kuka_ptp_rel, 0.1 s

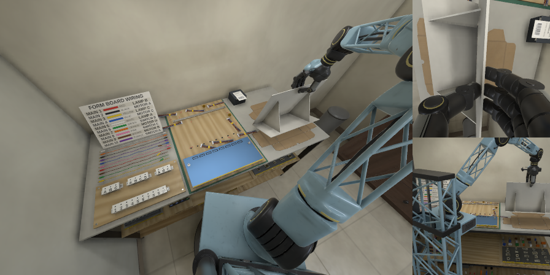R joints 43 33 30 81 -6 60 -45, 794 -259 338, 21 12 -97, 85 47 24, 0, tips 0 -11 174, 30 9 177, 0 10 177, -30 10 177. Torso joints 487. Base. Head 7 54. Camera 13 212 827, 59 7 -81, 12 -99 0

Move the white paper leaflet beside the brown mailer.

PTP_REL {A1 1.11, A2 1.56, A3 0.76, A4 -1.30, A5 -1.02, A6 0.21, A7 -0.54}
